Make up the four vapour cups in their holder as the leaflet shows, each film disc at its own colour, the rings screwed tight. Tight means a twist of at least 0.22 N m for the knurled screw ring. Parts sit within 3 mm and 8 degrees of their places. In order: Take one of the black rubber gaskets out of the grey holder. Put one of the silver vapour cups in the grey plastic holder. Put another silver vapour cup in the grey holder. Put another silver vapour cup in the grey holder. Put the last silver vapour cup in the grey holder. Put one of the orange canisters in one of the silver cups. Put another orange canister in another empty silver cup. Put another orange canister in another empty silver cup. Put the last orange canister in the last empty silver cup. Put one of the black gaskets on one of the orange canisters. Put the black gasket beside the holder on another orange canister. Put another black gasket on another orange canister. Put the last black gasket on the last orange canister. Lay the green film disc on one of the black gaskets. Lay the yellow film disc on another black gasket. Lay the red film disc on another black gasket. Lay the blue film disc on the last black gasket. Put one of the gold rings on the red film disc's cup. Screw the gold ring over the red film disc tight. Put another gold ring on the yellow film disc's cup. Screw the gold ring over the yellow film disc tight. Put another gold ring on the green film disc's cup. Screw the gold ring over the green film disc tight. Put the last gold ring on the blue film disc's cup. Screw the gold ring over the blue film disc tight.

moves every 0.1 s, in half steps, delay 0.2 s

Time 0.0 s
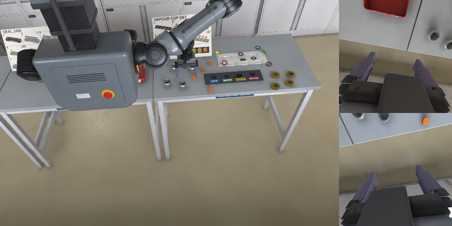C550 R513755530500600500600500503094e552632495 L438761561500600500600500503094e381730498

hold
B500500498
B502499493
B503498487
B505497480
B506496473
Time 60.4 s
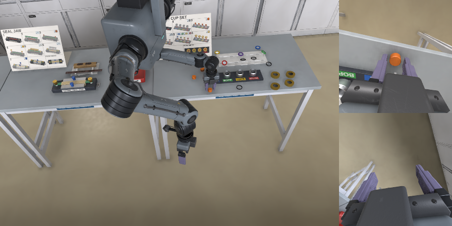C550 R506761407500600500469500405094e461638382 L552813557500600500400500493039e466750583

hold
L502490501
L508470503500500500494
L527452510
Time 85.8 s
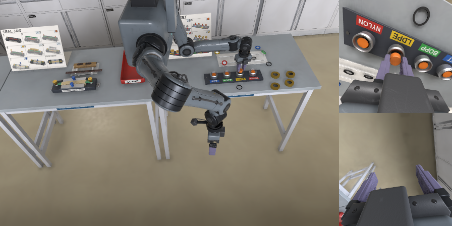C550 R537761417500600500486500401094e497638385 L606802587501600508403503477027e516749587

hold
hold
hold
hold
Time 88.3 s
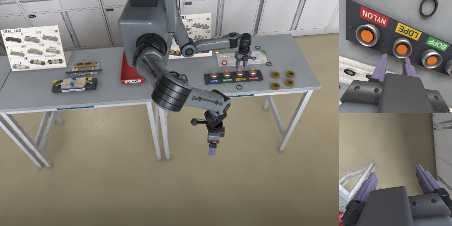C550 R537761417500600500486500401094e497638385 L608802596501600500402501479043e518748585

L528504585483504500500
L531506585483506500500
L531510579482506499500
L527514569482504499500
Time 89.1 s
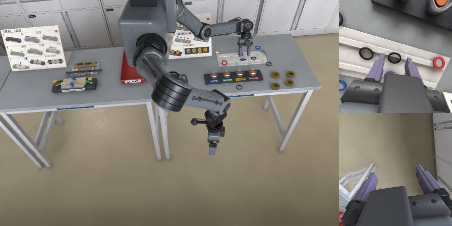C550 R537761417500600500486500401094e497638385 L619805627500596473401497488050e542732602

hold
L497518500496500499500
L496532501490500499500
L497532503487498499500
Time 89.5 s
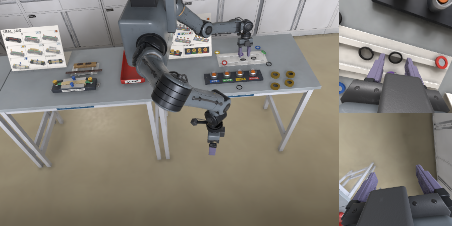C550 R537761417500600500486500401094e497638385 L620807628501596471401497488050e543730605

L500522500489498500500
L500512497494500500500
hold
hold
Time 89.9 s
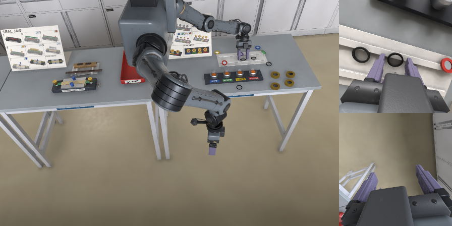C550 R537761417500600500486500401094e497638385 L619813628501593463401496488050e546725611

hold
L500500500500500500484
L500500500
hold
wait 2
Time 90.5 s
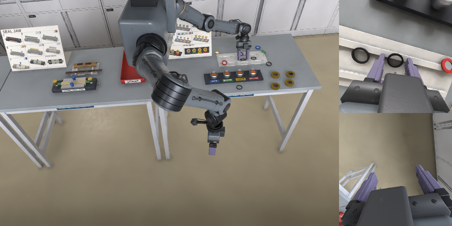C550 R537761417500600500486500401094e497638385 L619813628501593463401497488050e546724612

hold
L500496500
L496482496503500500494
L490466487508500500500
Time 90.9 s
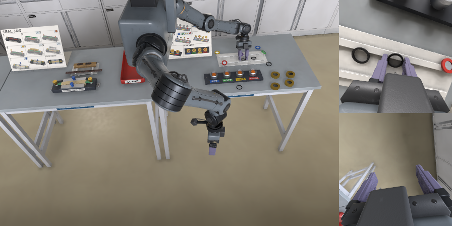C550 R537761417500600500486500401094e497638385 L619813628501593463401497488038e546724612

L472460466511500500500
L455460449513500501500
L441470438516500501500
L438482432516500501500
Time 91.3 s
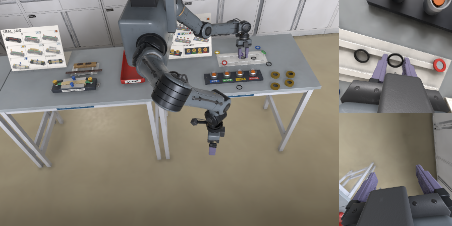C550 R537761417500600500486500401094e497638385 L617807624502595468401498488038e540734601

L436490428516500501500
L437496428516500501500
L437500428516502501500
L437500428516502501500
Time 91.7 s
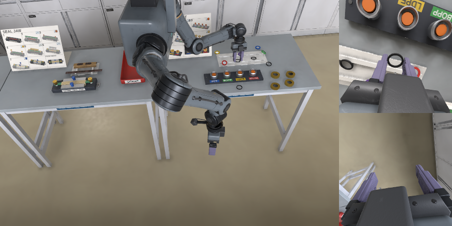C550 R537761417500600500486500401094e497638385 L604802610502598480401499487038e525745581

L441500432516500501500
L446502440514500503500
L459502453511500503500
L472500469508500500500
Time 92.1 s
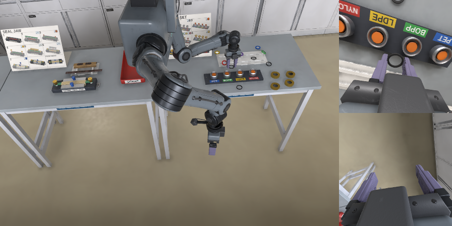C550 R537761417500600500486500401094e497638385 L590802594501600493401500487038e507750573

L486500483506500500500
hold
hold
hold
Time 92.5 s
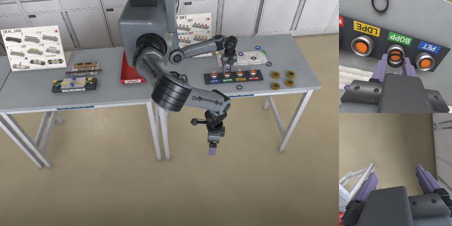C550 R537761417500600500486500401094e497638385 L584802587500600500401500487038e498752575

L499510501
L499520501
L500520503
L501514501
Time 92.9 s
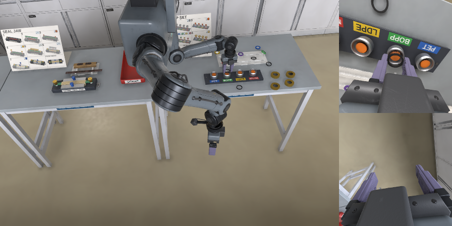C550 R537761417500600500486500401094e497638385 L584803587500600500401500487038e498752575

hold
hold
hold
L500500500500500500514
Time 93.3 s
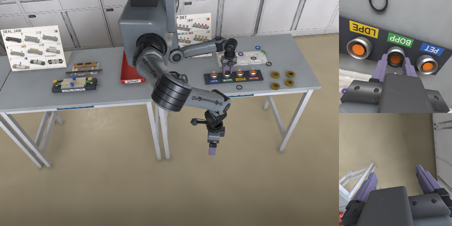C550 R537761417500600500486500401094e497638385 L584806587500600500401500487038e497752577

L500500500500500500512
hold
hold
hold
hold
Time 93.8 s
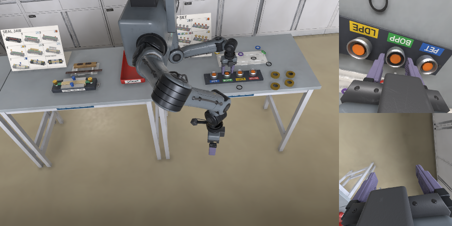C550 R537761417500600500486500401094e497638385 L584806587500600500401500487051e497752577

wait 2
L506488489
L516476476500502497500
L533478453
L544488436501504499500
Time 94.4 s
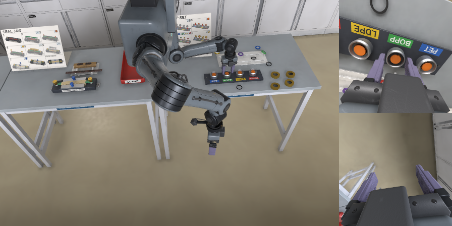C550 R537761417500600500486500401094e497638385 L585804585500600500401500487050e498752577

L550498428501504499500
L550508428500504497500
L544522434
L537532446500502497500
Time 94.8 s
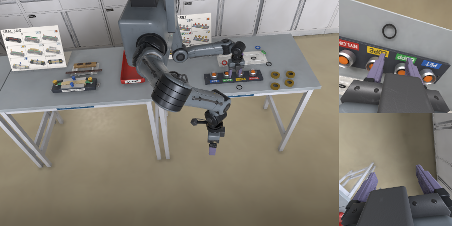C550 R537761417500600500486500401094e497638385 L594802572502600501400502490050e505751577

L523534466499502496500
L509532486499502496500
L501520496500502497500
hold
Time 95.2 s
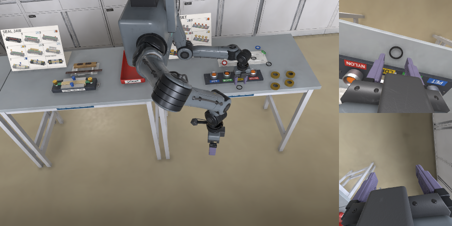C550 R537761417500600500486500401094e497638385 L601809562504600501400504492050e513749581

hold
hold
L499514499500500503500
L500528497499500504500
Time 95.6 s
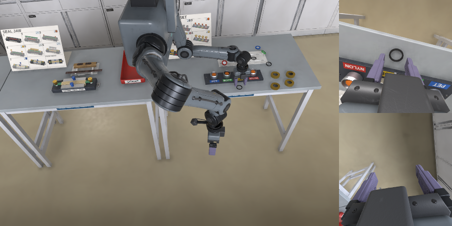C550 R537761417500600500486500401094e497638385 L601810562505600501400505493050e514749582

L500528497497500506500
L499520499499500507500
L500510500
hold
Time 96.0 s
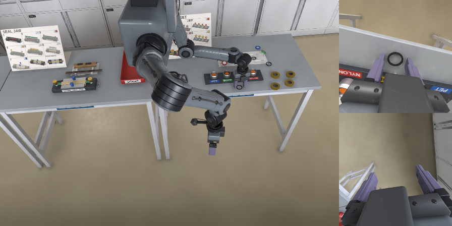C550 R537761417500600500486500401094e497638385 L601816561501600500400501492050e516749582

hold
hold
L500500500500500500484
hold
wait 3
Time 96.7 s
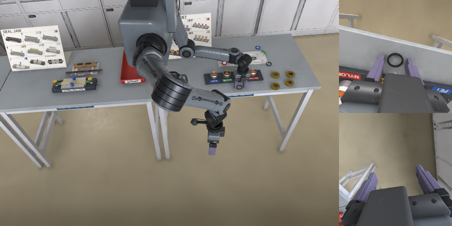C550 R537761417500600500486500401094e497638385 L601816561500600500400500492050e517748582

hold
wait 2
L500500500500500500494
Le493502496
hold
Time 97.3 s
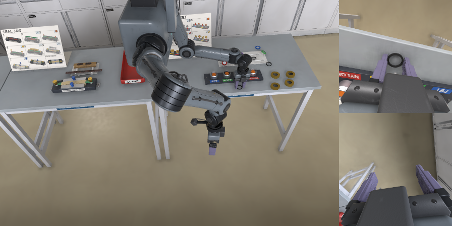C550 R537761417500600500486500401094e497638385 L601816561500600500400500492038e517748582

L500500497e487504490
Le486504489
hold
Le492502494
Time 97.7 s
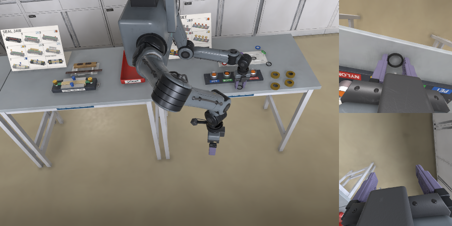C550 R537761417500600500486500401094e497638385 L601816561500600499400500492038e515749580

L500494503
L493478501
L484460510
L462448527
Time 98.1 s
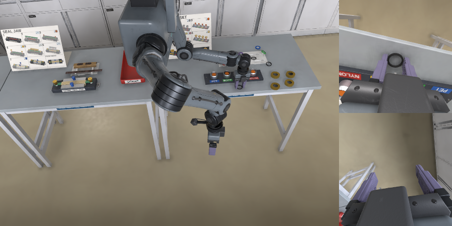C550 R537761417500600500486500401094e497638385 L601815561500600500400500493038e513749579

L439448541
L424462551
L418476554e417508515
L415488556
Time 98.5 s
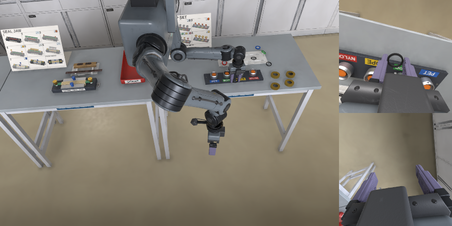C550 R537761417500600500486500401094e497638385 L591804567500600500400500492038e504751579

L415494556
L418498554
L428500547
L446502537
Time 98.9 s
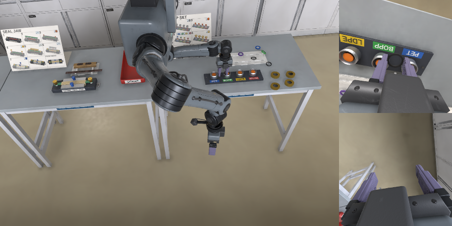C550 R537761417500600500486500401094e497638385 L573802579500600499400500492038e485752581

L466500523
L484500510
hold
hold
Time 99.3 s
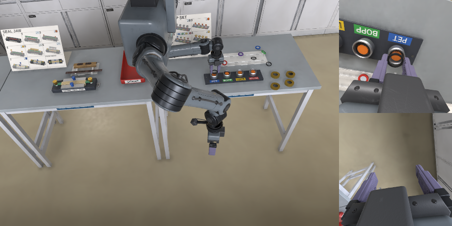C550 R537761417500600500486500401094e497638385 L562802586500600500400500493038e472751579

L500502500
L500510500
L500518500
L500518500
L500514500
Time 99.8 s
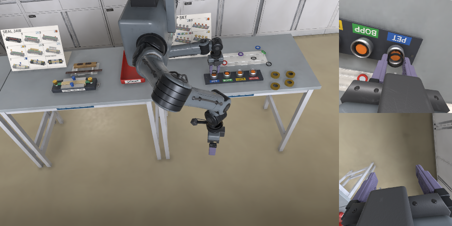C550 R537761417500600500486500401094e497638385 L562803586500600500400500492038e472750579

L500508500
hold
hold
L500500500500500500514
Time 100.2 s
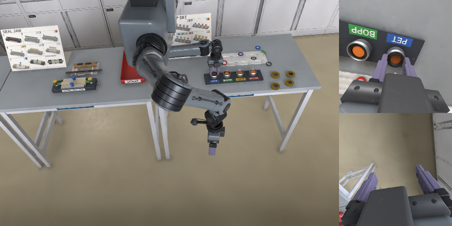C550 R537761417500600500486500401094e497638385 L562806586500600500400500492038e472750580

L500500500500500500512
hold
hold
hold
hold
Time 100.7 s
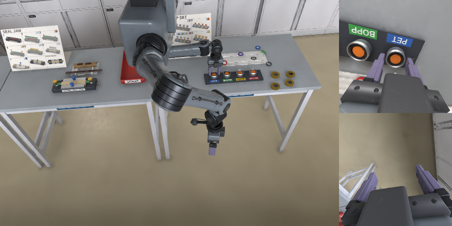C550 R537761417500600500486500401094e497638385 L562806586500600500400500492052e472750580

hold
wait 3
L500488500500500500496
L500476500
L500474500
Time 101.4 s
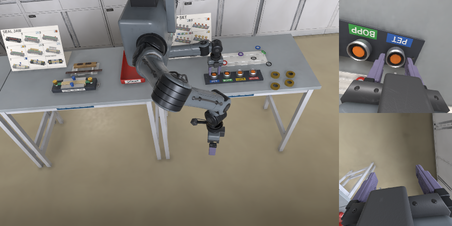C550 R537761417500600500486500401094e497638385 L562805586500600500400500492050e472750580

L500478500
L500488500
hold
hold
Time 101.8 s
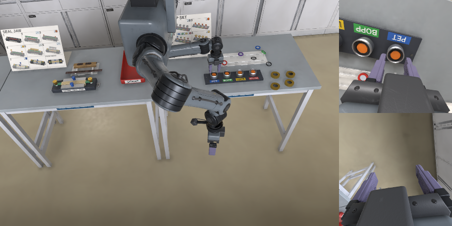C550 R537761417500600500486500401094e497638385 L562800586500600500400500493046e472750579

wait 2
B499500497
B499500487
B500500472
B500500457
B500500445
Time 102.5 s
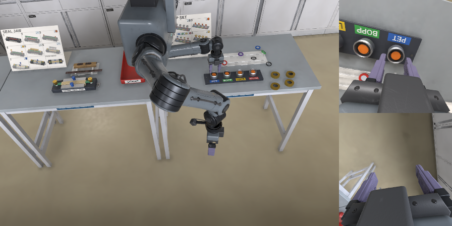C550 R535761416500600500484500401094e494638385 L563800585500600500400500494046e472750579

B499500437
B499500432
B499500429
B499501429
